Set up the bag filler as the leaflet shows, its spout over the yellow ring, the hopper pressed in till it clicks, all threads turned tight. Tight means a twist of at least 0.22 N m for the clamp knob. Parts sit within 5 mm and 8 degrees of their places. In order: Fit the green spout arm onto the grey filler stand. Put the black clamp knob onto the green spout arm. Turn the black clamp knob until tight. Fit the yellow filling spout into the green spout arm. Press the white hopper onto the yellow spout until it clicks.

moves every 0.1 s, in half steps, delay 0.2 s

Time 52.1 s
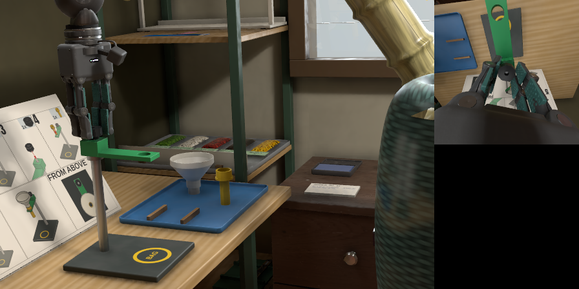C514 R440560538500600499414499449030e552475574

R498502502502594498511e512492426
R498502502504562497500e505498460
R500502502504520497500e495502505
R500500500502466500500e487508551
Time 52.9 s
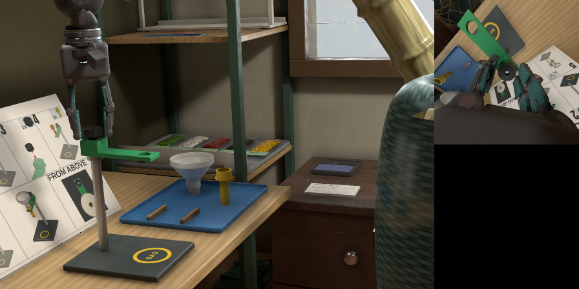C514 R440560539500600500406500466042e552475574

R500500502498398498500
R500500500500402500500
R500500498500408500500
R500500498500408500500
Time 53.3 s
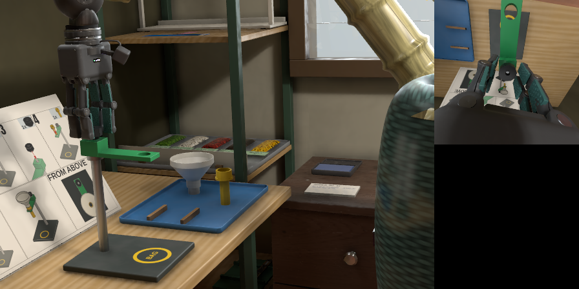C514 R440560538500600500457500410042e547481589

R500500500500404500500
R500500500500398500500
R502500498500396500500e473540552
R500500500498398500500
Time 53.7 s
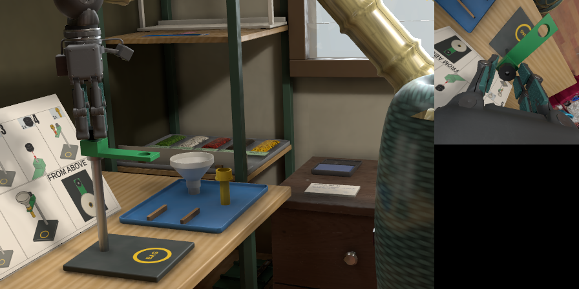C514 R440560538500600500530500405042e542487599

R500502500498398498500
R502500500500398498500e473544540
R502500498500398500500
R500500500500396500500e476544533
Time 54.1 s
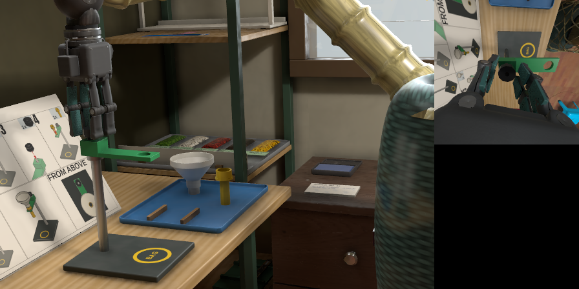C514 R440560538501600500589499454042e537497610

R500500500500396500500
R500500498500398500500e477544527
R500500498500398500500
R500502500500398500500e478542523
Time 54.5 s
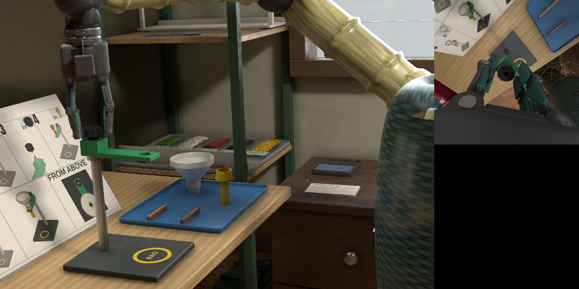C514 R440560538500600500595500530042e531506616

R500500500498398500500
R500500500500396500500e479542518
R500500498500398500500
R500502498500398500500e480540512
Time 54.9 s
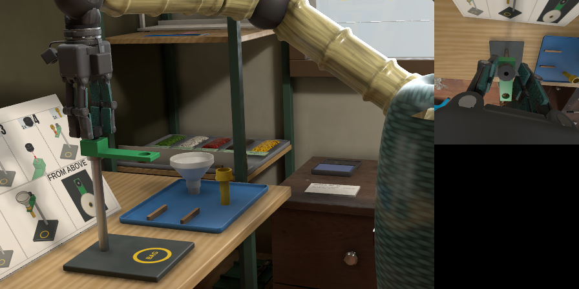C514 R440560539500600500545500589042e527515621

R500500500500396500500
R500500500500396500500e479538508
R502498498500398500500
R502502498500420500460e485528505
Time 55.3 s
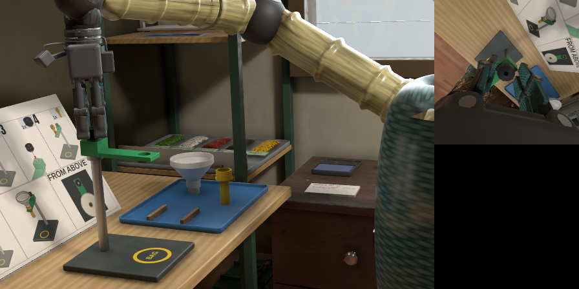C514 R439560539500600500468500595042e523524623

R500500498500458500460
R500500500500486500461
hold
hold
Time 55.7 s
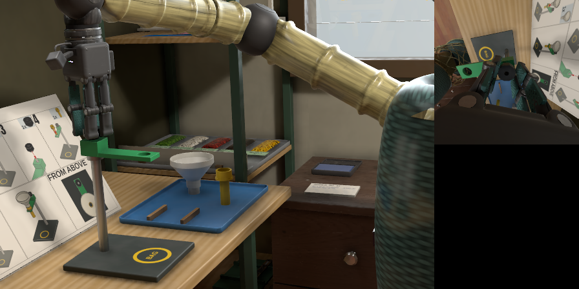C514 R440560538500600500435500576030e521528624

R500500500500500500500
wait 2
R500500500500544500500e506486497
R500500500500588500500
R500500500500602498500e517466491
R500500500500604498500e514468489
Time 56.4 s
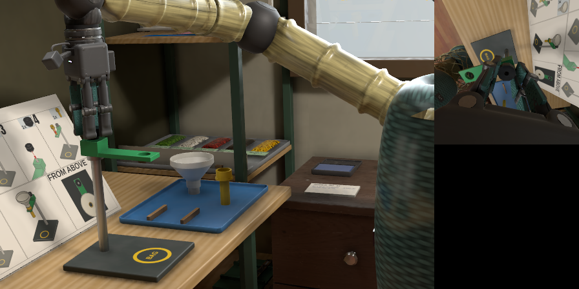C514 R440560538500600500462500593030e522524623

R500500500500606500500
R500500500500608500500e520460486
R500500500500608500500
R500500500500608500500e519460482
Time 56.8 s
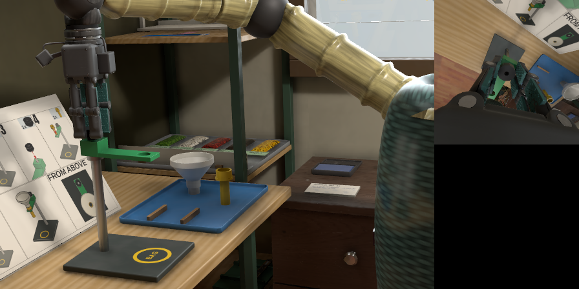C514 R440560538500600500541500591030e526516621

R500500500502608500500
R500500500502608500500e522458477
R500502500502610498500
R500502500500608498500e523456471
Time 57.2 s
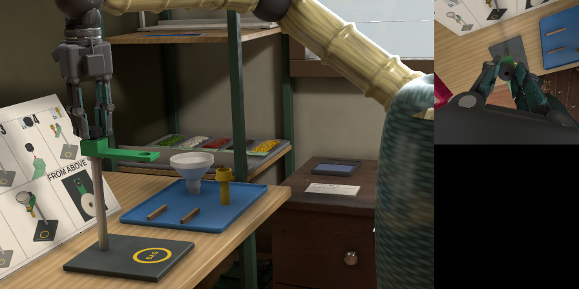C514 R440560538500600500595500531030e531507617

R500502500502608498500
R500502500502608498500e523458463
R500502500502608498500
R500502500502608498500e522458457
